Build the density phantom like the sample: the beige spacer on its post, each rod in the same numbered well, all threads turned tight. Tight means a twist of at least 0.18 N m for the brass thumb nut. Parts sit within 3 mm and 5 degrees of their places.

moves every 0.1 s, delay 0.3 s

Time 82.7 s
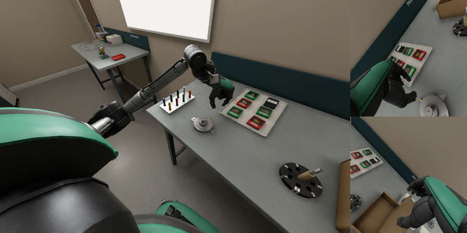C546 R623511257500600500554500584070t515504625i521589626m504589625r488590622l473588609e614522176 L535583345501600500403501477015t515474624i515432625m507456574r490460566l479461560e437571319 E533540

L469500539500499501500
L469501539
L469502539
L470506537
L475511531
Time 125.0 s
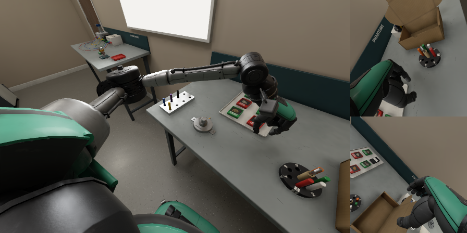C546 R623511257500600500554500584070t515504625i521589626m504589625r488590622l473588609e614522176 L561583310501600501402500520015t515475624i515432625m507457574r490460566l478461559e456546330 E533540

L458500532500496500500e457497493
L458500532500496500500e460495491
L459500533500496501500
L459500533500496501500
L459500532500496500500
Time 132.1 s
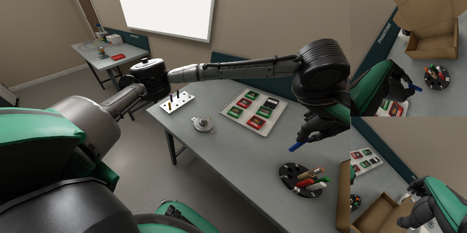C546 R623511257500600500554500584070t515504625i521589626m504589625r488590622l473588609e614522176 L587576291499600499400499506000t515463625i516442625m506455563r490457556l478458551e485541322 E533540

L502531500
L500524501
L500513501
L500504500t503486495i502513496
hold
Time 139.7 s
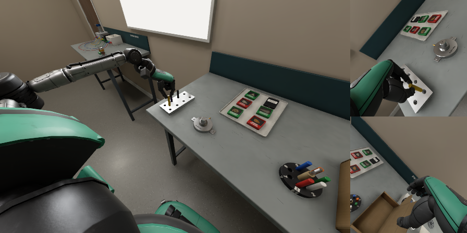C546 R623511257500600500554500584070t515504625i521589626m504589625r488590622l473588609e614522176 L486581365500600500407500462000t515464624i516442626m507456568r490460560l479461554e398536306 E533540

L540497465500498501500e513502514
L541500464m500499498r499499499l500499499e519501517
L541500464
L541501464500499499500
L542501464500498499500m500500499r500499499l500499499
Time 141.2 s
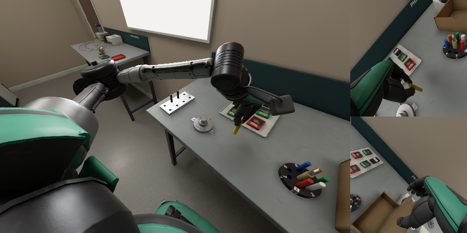C546 R623511258500600500554500584070t515504625i521589626m504589625r488590622l473588609e614522176 L552576308500600500410500456000t515464624i516442626m507455563r490458556l478458551e452542330 E533540

L541500464500498500500
L541501464
L540503464500499499500e548496479
L533510471500499499500t503487495r500499500
L519524483500499499500
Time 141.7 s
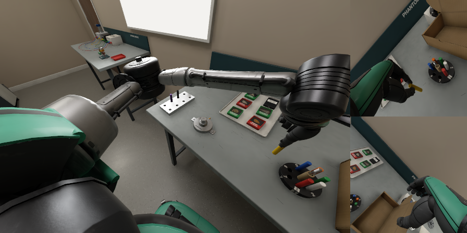C546 R623511257500600500554500584070t515504625i521589626m504589625r488590622l473588609e614522176 L574576289499600500411499454000t515464624i516442626m507455563r490458556l478458551e482540324 E533540

L507532494
L501530499
L500521501
hold
L499502500
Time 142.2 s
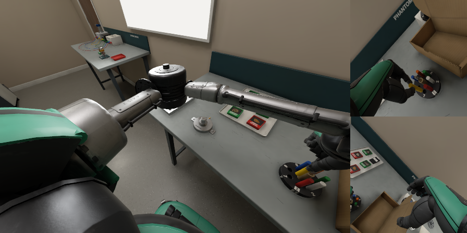C546 R623511257500600500554500584070t515504625i521589626m504589625r488590622l473588609e614522176 L584588280500600500412500452000t516464624i516442626m507455563r490457556l478458551e493544318 E533540

hold
hold
L499506500501500498500
L498511500502500496500
L499513500502500497500
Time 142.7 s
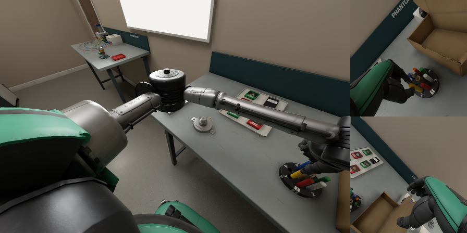C546 R623511257500600500554500584070t515504625i521589626m504589625r488590622l473588609e614522176 L584591280501600500412501452000t516464624i516442626m507455563r490457556l478458551e492546318 E533540

L499511500t501490497i501510496e498502500
L500507500t500497499i500503499
L500503500t500501500i500499500
Lt500501500i500499500
Lt500502500i500499500
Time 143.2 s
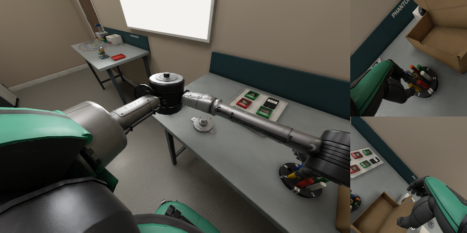C546 R623511257500600500554500584070t515504625i521589626m504589625r488590622l473588609e614522176 L584596280504600503412505453001t516464624i516442626m507455563r490457556l478458551e491548318 E533540

Lt501502500i500498500
Lt500506500i499494500m500500502r500501501l500501501
Lr500502504
Lm500501507l500501504
L500497500i500499500m500501504r500501507
L500489500m500502505l501501506
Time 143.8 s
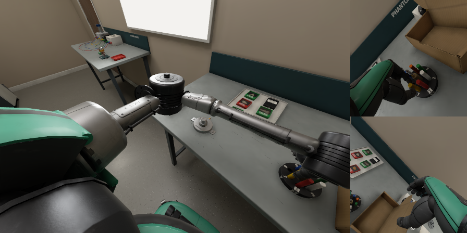C546 R623511257500600500554500584070t515504625i521589626m504589625r488590622l473588609e614522176 L584597280504600502412504453008t516469624i515436626m507455564r490458557l478459551e491549318 E533540

L499479501t499503500i500498499m499501504r500500504l501500503
L496469504r500500502
L490467512500501500500i500498500m500500502l500500502
L479480526500502500500t500501500m500499502r500500501e472489517
L470493538500503500500e457495521
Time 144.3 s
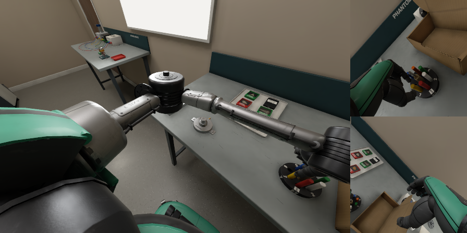C546 R623511257500600500554500584070t515504625i521589626m504589625r488590622l473588609e614522176 L583591281504600502412505453012t515473624i515433625m506458571r490459565l479460557e490545319 E533540

L467499542500503500500e451500519
L467500542499503501500l501501501e450500515
L467500542499503501500e450500511
L467500541500503501500e451499507
L467500541500503501500e452498503
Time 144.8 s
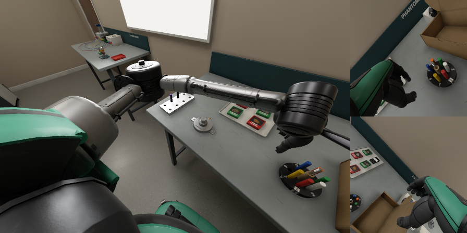C546 R623511257500600500554500584070t515504625i521589626m504589625r488590622l473588609e614522176 L570583298504600502410505456015t515474624i515431625m506457574r490460566l478460559e469543328 E533540

L468499542500503501500e453498500
L468499542500503501500e456498497
L467500542500503501500e459497494
L467500542500503501500
L467500541499503500500
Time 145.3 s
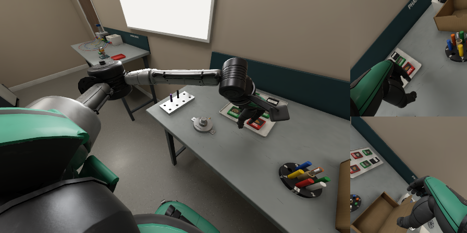C546 R623511257500600500554500584070t515504625i521589626m504589625r488590622l473588609e614522176 L552583320503600502408503461015t515474624i515431625m506457574r490460566l479461560e443542329 E533540

L468500541499503500500
L468499542500503501500
L468499542500503501500
L467500542500503501500
L467499542500503501500
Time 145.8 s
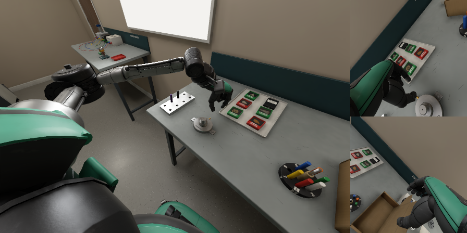C546 R623511258500600500554500584070t515504625i521589626m504589625r488590622l473588609e614522176 L532584346502600501406502467015t515474624i515431625m506457574r490460566l479461560e425541325 E533540

L468499541500503500500e489496495
L468500541500504500500
L467500542500504501500
L468499542500503501500
L469500541500503500500
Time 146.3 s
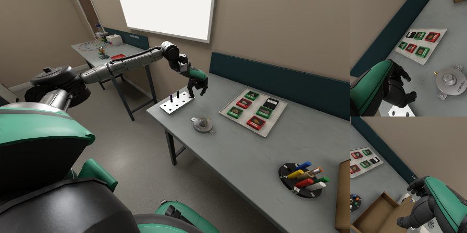C546 R623511257500600500554500584070t515504625i521589626m504589625r488590622l473588609e614522176 L515583366502600500404502472015t515474624i515431625m506457574r490460566l479461560e418540321 E533540

L470506539500503500500
L474512533501503501500
L486517519501502501500
L495518506
L499511500500501500500
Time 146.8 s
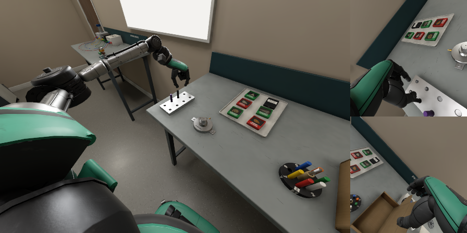C546 R623511257500600500554500584070t515504625i521589626m504589625r488590622l473588609e614522176 L497586390501600500402500478015t515474624i515431625m506457574r490460566l479461560e421542323 E533540

hold
hold
hold
L500505500t500497500i500504500e499497500
L500511500l500500499
